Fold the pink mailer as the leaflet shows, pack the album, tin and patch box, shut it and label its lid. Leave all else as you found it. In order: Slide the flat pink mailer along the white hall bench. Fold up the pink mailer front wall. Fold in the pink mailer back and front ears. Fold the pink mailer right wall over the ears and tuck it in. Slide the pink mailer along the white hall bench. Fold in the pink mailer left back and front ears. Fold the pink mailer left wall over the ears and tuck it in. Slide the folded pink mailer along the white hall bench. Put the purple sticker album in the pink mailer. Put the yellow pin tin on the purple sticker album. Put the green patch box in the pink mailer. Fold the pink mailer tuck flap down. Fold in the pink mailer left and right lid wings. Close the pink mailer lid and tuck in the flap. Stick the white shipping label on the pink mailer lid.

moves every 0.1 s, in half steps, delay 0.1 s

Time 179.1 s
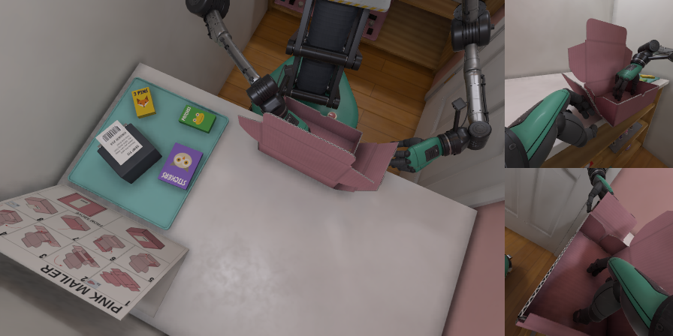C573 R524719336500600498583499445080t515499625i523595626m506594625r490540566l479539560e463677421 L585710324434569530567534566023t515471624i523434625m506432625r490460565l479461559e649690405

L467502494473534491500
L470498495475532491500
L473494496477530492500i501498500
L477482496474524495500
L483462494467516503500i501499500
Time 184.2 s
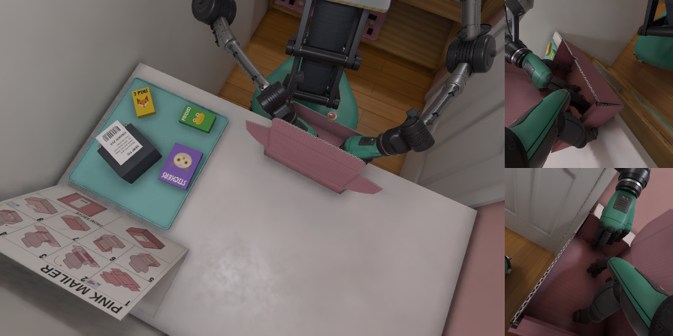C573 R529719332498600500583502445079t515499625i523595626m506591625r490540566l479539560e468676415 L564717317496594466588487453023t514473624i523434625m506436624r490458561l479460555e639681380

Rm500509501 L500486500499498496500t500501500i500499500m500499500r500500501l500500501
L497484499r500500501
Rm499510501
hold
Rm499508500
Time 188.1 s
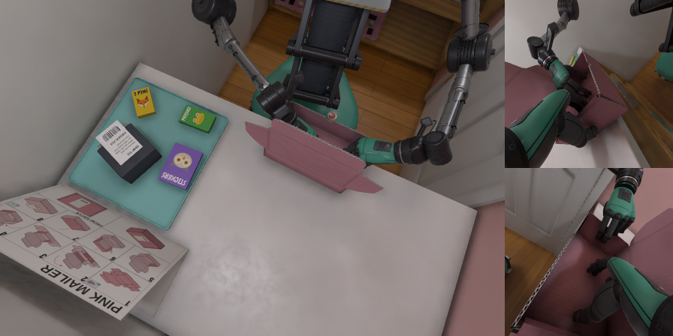C573 R529719332498600500583502445081t515499625i523595626m506596625r490540566l479539560e468676416 L564714317475594479588513454015t514471624i523441623m506441623r490457556l478458551e639683382

Rm501507501 L492514501484500470500i500501500
L494514502484500470500t501497500i501495502m501497502r500503510l501503508
L494512502484500470500t501491499i501498501m501499501r500502509l501502507
Rm500506501 L494514502484500470500t502486497i500501500m500502500r500501505l501501504
L494516502484500470500t502485496i499505498m500504498r500500497l501499498
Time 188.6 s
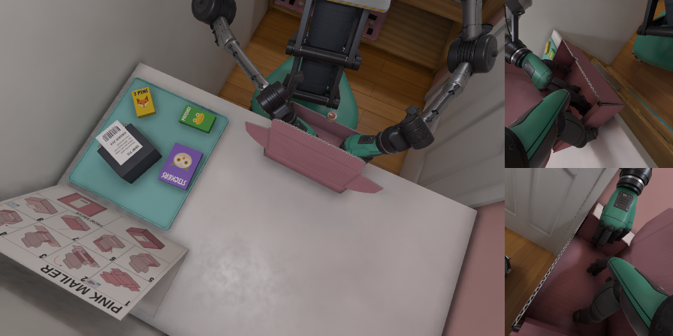C573 R529719332498600500583502444081t515499625i523595626m506596625r490540566l479539560e468676416 L564716317501593464587482455020t514472624i524436625m506438624r490460564l479461557e639681379

L494516502485500474500t502487497i499504499m500503499r500500497
L498514501491500482500t502487497r500500497l500500498
Rm501505501 Lt502484496m500503500r500500497l500500498
Rm501506500 Lt502479494i499507498m500507498l500500498
Rm501506500 Lt502478494r500499497l500499498
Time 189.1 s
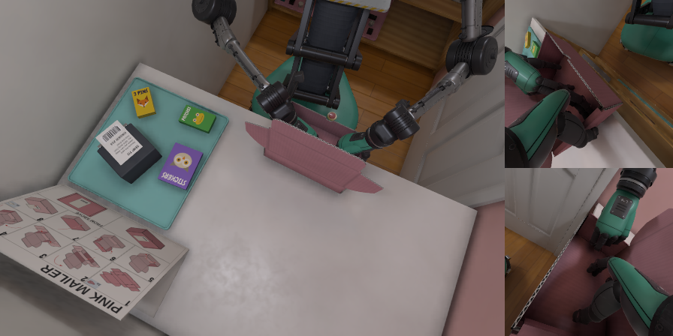C573 R529719332498600500583502444081t515499625i523595626m506595626r490540566l479539560e468676416 L564717317512589456584467456020t515472624i523437624m506438624r490460559l479460554e637680377

L498512501t502479494l500499498
Lt502477493i499508498m499508498
L498510501t503471489i499511497m499510496r499499499l500499499
Rm501505501 Lt503471489m499510496
Lt504471489r499499499
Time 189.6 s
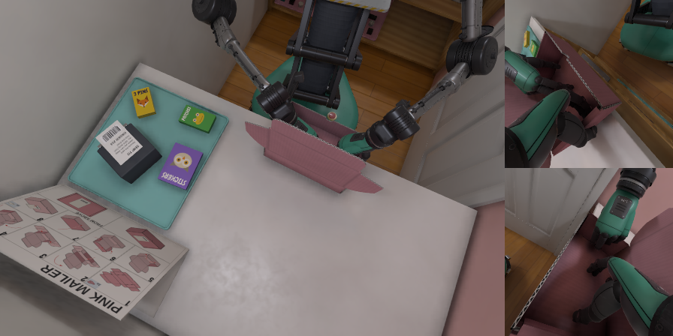C573 R529719332498600500583502444081t515499625i523595626m506595625r490540566l479539560e468676416 L564717317514589456584466457010t514468623i522442623m506443623r490458557l478459551e637680377

L494508502502500499500t504472489i499508497m500507497r500499499
L496506501508500510500
L496504501513500523500
L498502501516502528500t504474489
L498502501516502528500m500504498
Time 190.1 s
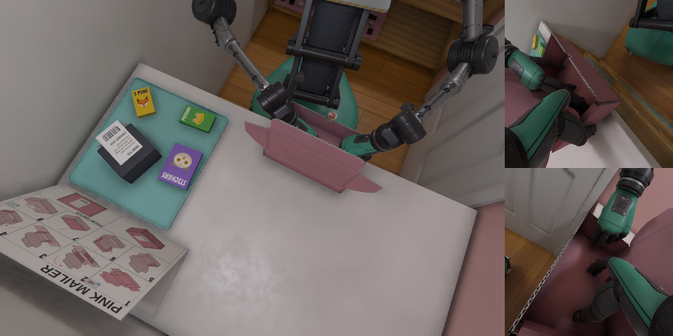C573 R529719332498600500583502444081t515499625i523595626m506594625r490540566l479539560e468676416 L564717317505592461586476456005t514466623i522446622m506447621r490456556l478458551e638680378

L499504498512500519500t504472488i500503499m500502499
Li500501500m500500501
Lt504469487m500499500r500501499
Rm501504501
Lt504468487
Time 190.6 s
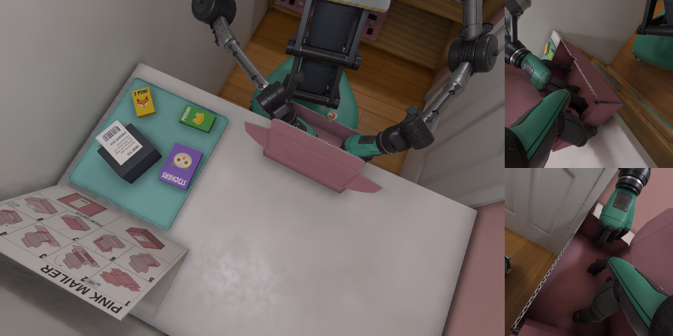C573 R529719332498600500583502444081t515499625i523595626m506596625r490540566l479539560e468676416 L564716317497594465587485454006t514469624i522448622m506448621r490455557l478458551e639681380

Rm501504501 L499508498507498508500t504468486m500503498
L499512498508498510500i500500499
Rm501504501 L501516497509500512500t504469487
L501522497510500513500m500501500
Rm501503501 L501524497512498514500i500502500m500500501
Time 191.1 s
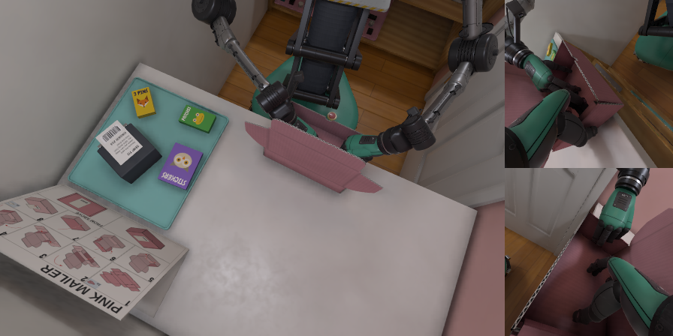C573 R529719332498600500583502444081t515499625i523595626m506596625r490540566l479539560e468676415 L564717317494594466588489453006t514470624i522448621m506450620r490455558l478458551e640681380

Lm500501500
L502526495
hold
Rm501502501
hold
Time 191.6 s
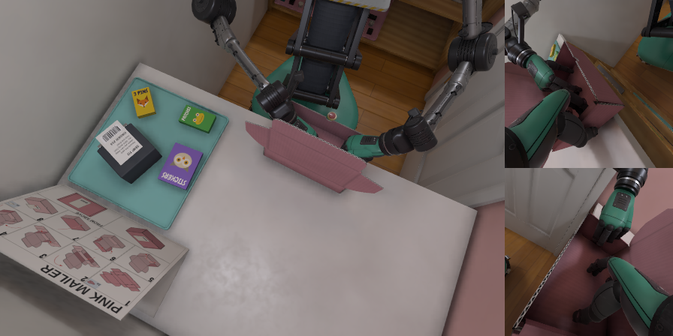C573 R529718332498600500583501444081t515499625i523595626m506596625r490540566l479539560e468676415 L563717317492594467588491454006t514471624i522450621m506450620r490455558l478458551e640681380

L503522497509500505500t504469488i500499500r500502500
L501512497504500500500t503477493i501496502m500496502r500503502l501501502
L501502497503498497500t502489498i501492503m500492504r500504505l501501503
Rm501502501 L499492498500498496500t501496500i502491504m500490505r500503505l500502505
Rm501502501 L497488497500500496500r500502505
L497490499501500497500t501495500r500501504
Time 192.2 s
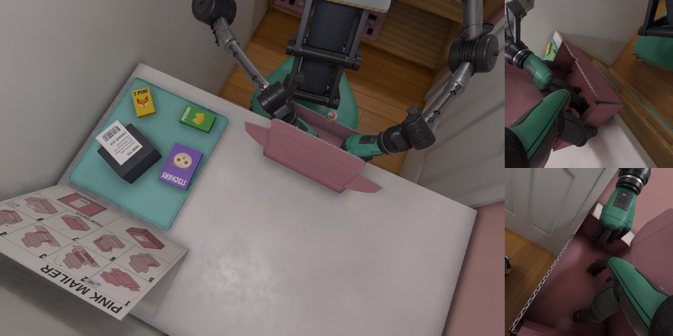C573 R529719332498600500583501444080t515499625i523595626m506594625r490540566l479539560e468676415 L564716317497594465588486454013t515470625i523442624m506443624r490457561l479460554e640681379

Rm501503501 Lt500495499l501500502
Lt500494499l501500502
Lt500493498r500501501
Lt500493498l500500502
Rm500504501 Lt500494499i500504500m500504500r500501501
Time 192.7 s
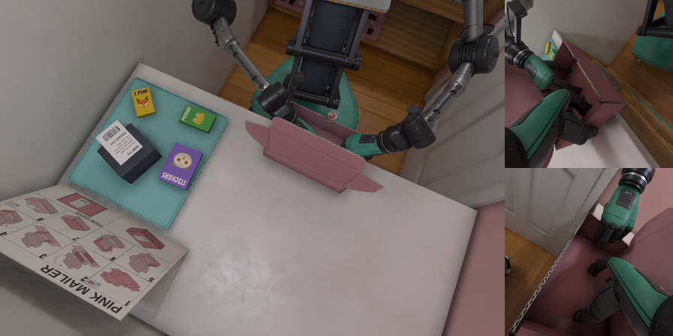C573 R529719332498600500583502445080t515499625i523595626m507594625r490540566l479539560e468676415 L564715317498594466588485454015t515470625i524440625m506440625r490458565l479461558e639680379

Lt500496499i500505500m500505500
Lt500497499i500506500
L499500498i500506500m500505500
L499500498502500506500i500506500m500505500
L501496497509500516500m500505500
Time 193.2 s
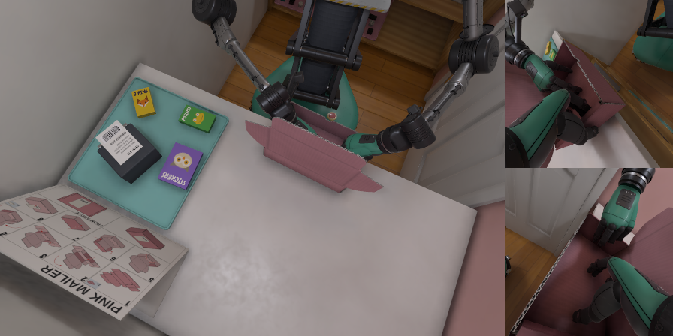C573 R529719332498600500583502445080t515499625i523595626m506594625r490540566l479539560e468676415 L564715317498594466588485454009t515470625i524446626m506446625r490459566l478461560e639680379

L505496496515500526500t500487497i498504498m500502498r500500499l501500499
L507496495518500534500t502475491i497508495m500506495r500500497l501500497
L509496494520500535500t503464485i497511494m499510493r500500497
L509498494520500535500t503463484i498509495r500500497
L505498496518500529500t503465485m499510494r500500497l501500498
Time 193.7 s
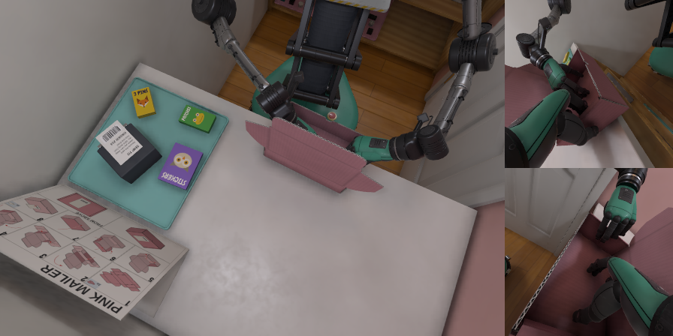C573 R529719332498600500583501445081t515499625i523595626m506595625r490540566l479539560e468676415 L564714317476595477588511454004t516469625i523450624m506449623r490459563l479461557e640682381

L502498499511500517500t503467486i496511495m500512493l501499498
Lr500500497l501499498
Lm500514492r500499497l500500498
L496498500
Lr500499497l500500498
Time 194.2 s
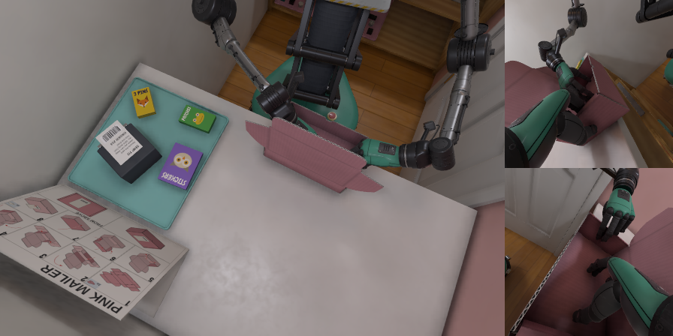C573 R529719332498600500583502445080t515499625i523595626m506594625r490540566l479539560e468676415 L565713316464592485585527455004t514468624i522449625m504447624r490458560l479460554e639683382

hold
hold
Lr500499498l500499499
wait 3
Rm500504500
Lm501515491l500499499
hold
Rm500504501
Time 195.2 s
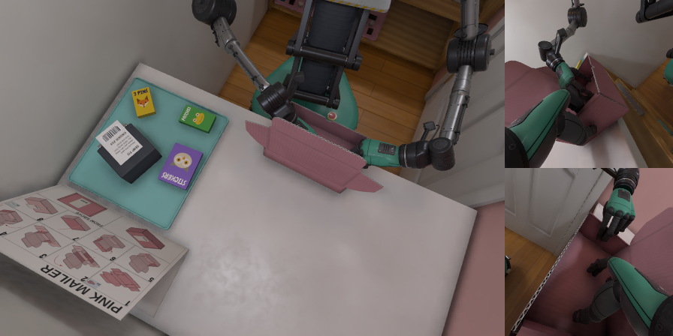C573 R529719332498600500583502445081t515499625i523595626m506595625r490540566l479539560e468676415 L565713316464592485585527455004t514468624i522449625m506448624r490457556l478458551e639683382

hold
Ri500499500
hold
Li499511495
hold
hold
Rm500504502 Lt503468486i497509496m497515490
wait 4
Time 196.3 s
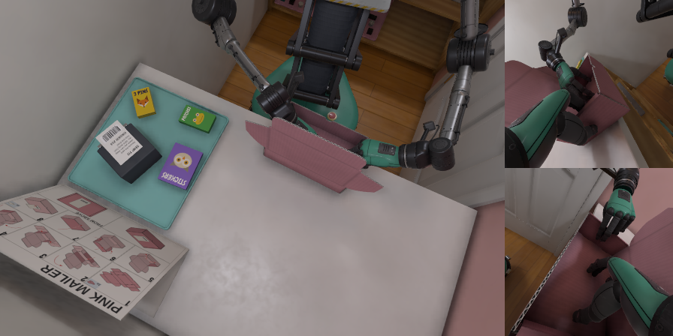C573 R529719332498600500583502445080t515499625i523594626m506595625r490540566l479539560e468676415 L565713316464592485585527455004t515468624i524449625m507448624r490457556l478458550e639683382

hold
hold
Rm501505501
hold
hold
Lm497516489
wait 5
Rm500505500
hold
Li498508496
hold
Rm500505501
hold
hold
hold
Ri501500500
Lt504468487i498507498m498517489
hold
Rm500505502
hold
hold
Ri499500500m500505501
hold
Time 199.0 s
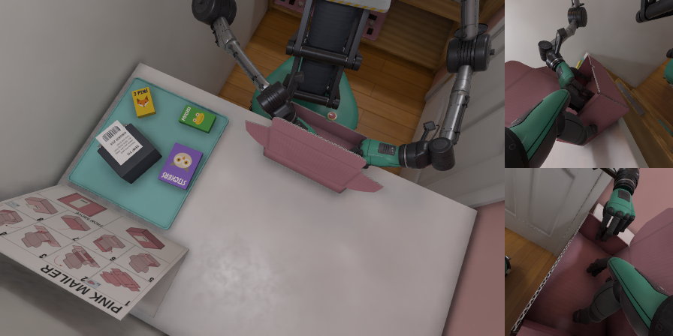C573 R529719332498600500583501445080t515499625i524594626m506594626r490540566l479539560e468676416 L565713316464592485585527455004t515468625i524449625m506448624r490457556l478458550e639683382

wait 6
Rm500505500
hold
R499500503t500503500i500497500m500499500
R502462499t500509500i500491500m500491501
R502424495503498503500t500511500i500489500m500488500e492468475
R503398492501496502500t500510500i500489500m500488500 Li497510496m499518488
R494408502496496501500t500510500i500489500m500488500
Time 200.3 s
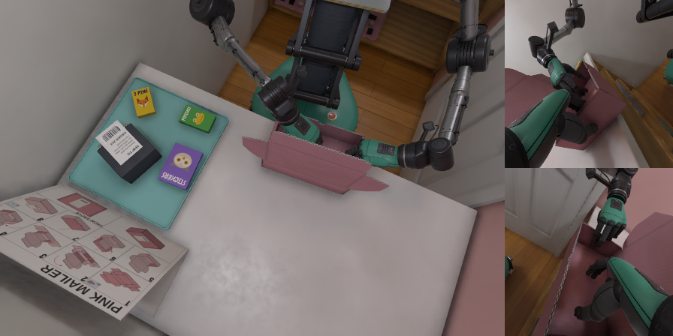C573 R529706331497600501584503446059t515509625i523583626m506584625r490540566l479539560e466671412 L564713316464592485585527455004t517466624i524447626m506447624r490457556l478458550e639683382

R472438522485496506500t500510500i500488500m500488500
R446470543475496512500t499509500i500488500m500488500
R429490559468496517500t500509500i500494500m500494500 Lt502471487i497512495
R431506558467496515500t500505500r500501500
R452532541477496512500t501508498i500494499m500495498r500501499l500500499
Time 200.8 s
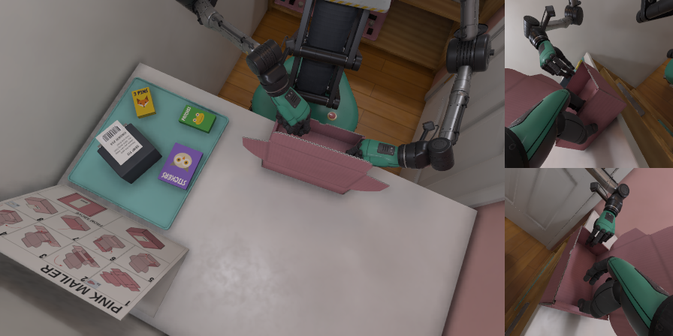C573 R517697339488598482585501448034t515521625i523570626m506570626r490540566l479539560e456669422 L564713316464592485585527455004t517466624i524447626m506448624r490457556l478458550e639683382

R476556520488496507500t500502500i500498500m500498500r500501500
R493574505t500506499i500497499m500497499
R500572500t499498501i500502501m500501501r500500501
R503544501t499500500i500501500
hold
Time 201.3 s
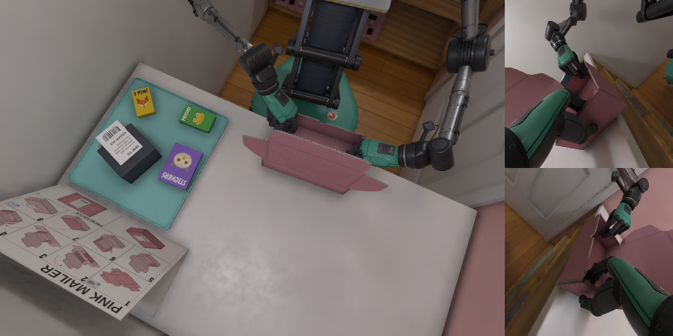C573 R513712343484595474586500450026t515526624i523567626m506568625r490540566l479539559e451671435 L564713316464592485585526455004t517466624i524447626m506447624r490457556l478458550e639683382

hold
R500500500
R497500497500498500500t500504500i500496500m500496500 Lt501471487i497511495
R491500488500490500500t500505500m500495500 L500500500
R485500480500484500500i500495500m500494500
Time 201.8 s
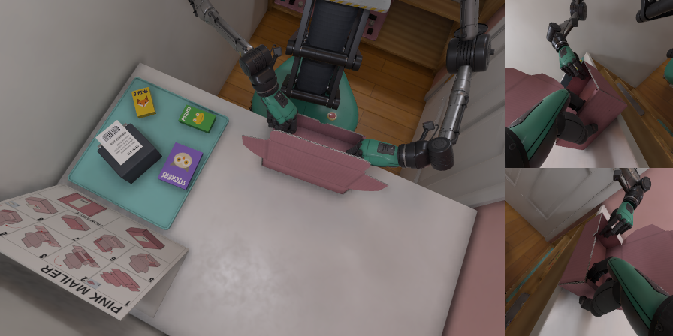C573 R512713342485595473587500451024t515527624i523566625m506566626r490540566l479539559e451672435 L564713316464592485585526455004t517466624i525447626m506447624r490457556l478458550e639683382

R484500476500482500500t500504500i500495500m500494500 L500500500
R486500482500486500500t500504500i500495500m500494500
R492500490500492500500t500504500i500495500m500494500 L500500500
Rt500504500i500495500m500497500
Rt500504500i500495500m500500499
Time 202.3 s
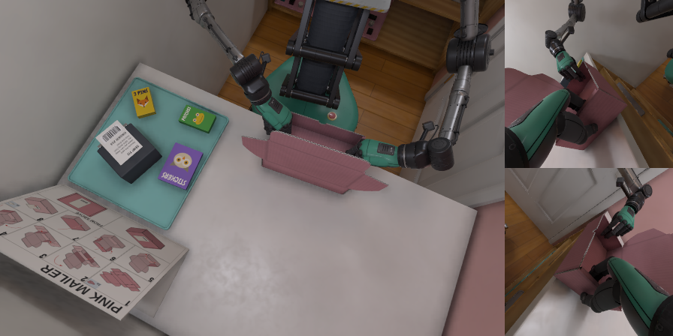C573 R510713338488595471592500461010t515534624i524559626m506559626r490540566l479539559e451670432 L564713316464592485585527455004t517466624i525447626m506447624r490457556l478458550e639683382

Rt500504500i500500499m500500499
Rt500501500i500498499m500497499 Lt500472488m499519487
R501498497t501512496i498492497m500491497r500500499l500500499 L504498499
R513498488t502522491i497485495m499486494r500500497l501500497 L513498490500498500500
R526498479500498500500t504529486i497483493m499484492 L527498481
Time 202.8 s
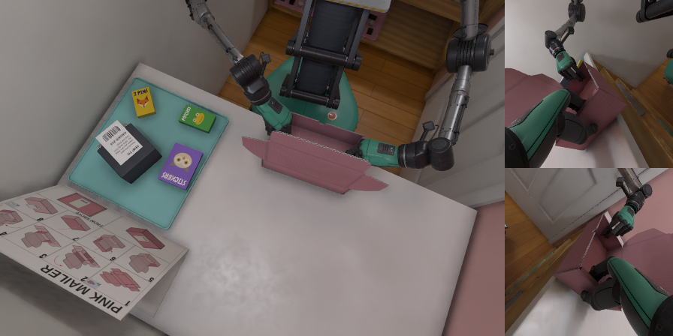C573 R510712338488595471592500461005t515537624i524557625m506558626r490540565l478539559e452670431 L564713316464592485585526455004t516466624i525447626m505447624r490457556l478458550e639683382

R539498467500496500500r500500497 L543498472501496502500
R543500461500496500500m499485492r500500497l501500498 L550496469501496502500
R539500467500496500500l500500498 L543498474500496500500
R525500477r500500497l500500498 L529498482
R511500489r500500497l500500498 L514498492
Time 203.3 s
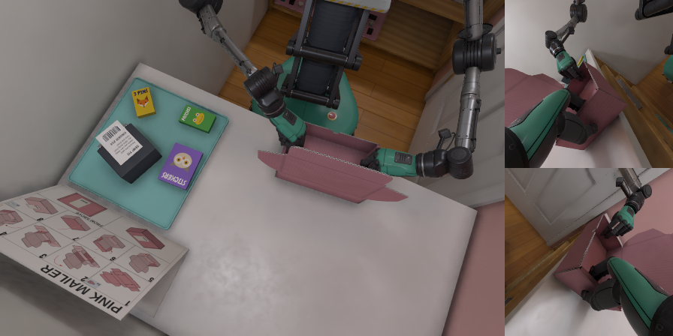C573 R520712329489595471593500464003t516538624i526556625m507557625r490540561l479539555e459673422 L574713309464592484587527458004t516466624i525447626m505447624r490457556l478458550e641680380

hold
Rr500501497l500501498 L500498500
hold
L502498499 B501500500
B505500498
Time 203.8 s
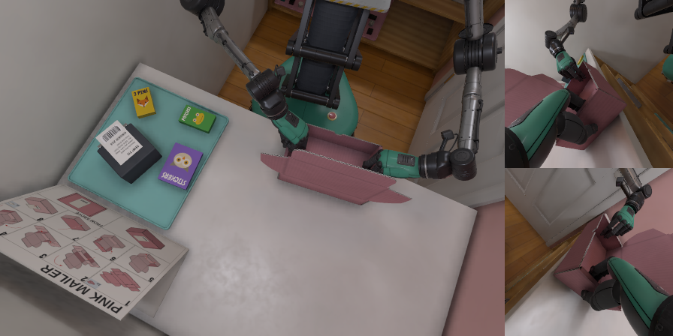C573 R520712328489595471593500464003t516538624i526556625m507557625r490541557l479540552e460673420 L575713309464592484587526458004t516466624i525447626m505447624r490457556l478458550e641680380

Ri495484493r499501499l500501499 B511500495
B518499492
R497502497 Lt499472488 B524499489
Rr500502499 B530499487
B534499485
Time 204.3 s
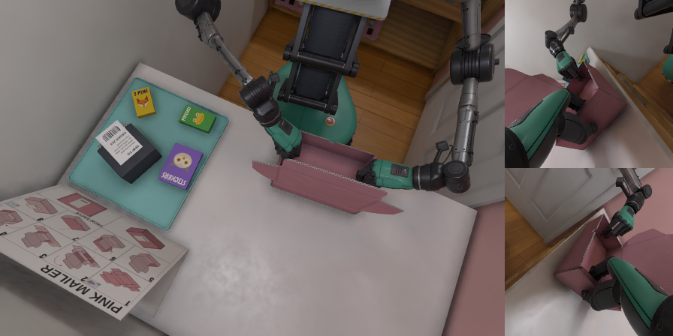C573 R515712322488595471592500462003t516538624i525556625m507557625r490542556l478541551e457673416 L569713300464592485586526456004t516466624i525447626m505447624r490457556l478458550e637680371

B537498484
B539498483
R498500501 B539498483
B537499483
B534499485
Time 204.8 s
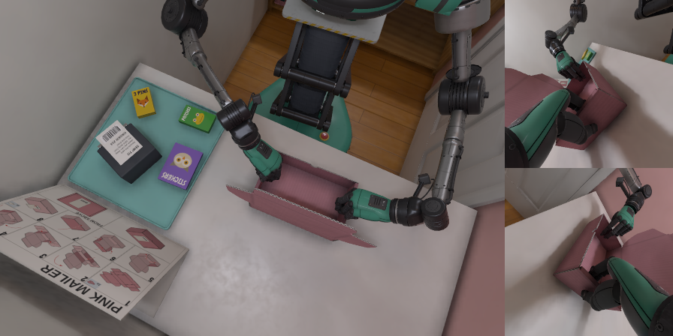C573 R500713306487595472590500456003t516538624i525556625m507557625r490543556l478541551e449673404 L554713282463592488583526451004t516466624i525447626m505447624r490457556l478458550e626680349

B530499487
B524499489
B518499491
B511499495
hold
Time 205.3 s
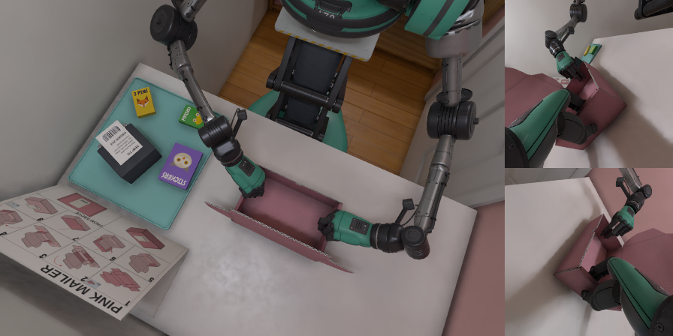C573 R490713296485595473588500453003t516538624i525556625m507557625r490543556l478541551e443673396 L542713270463592489581526448004t516466624i525447626m505447624r490457556l478458550e617680333

hold
hold
hold
hold
hold
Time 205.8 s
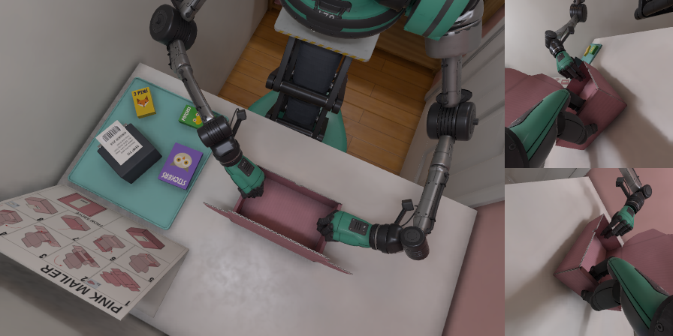C573 R490712296485595473588500452003t516538624i525556625m507557625r490543556l478541551e442673395 L542713270463592489581526447004t516466624i525447626m505447624r490457556l478458550e616680332

Lt498472488m499520486
hold
hold
hold
R500502500t503525489i495485494m499487494 L500502500t498476491i497511496m499518488
R500504500t501512496i498493498m499494498 L500504500t499488496i498505498m500509495
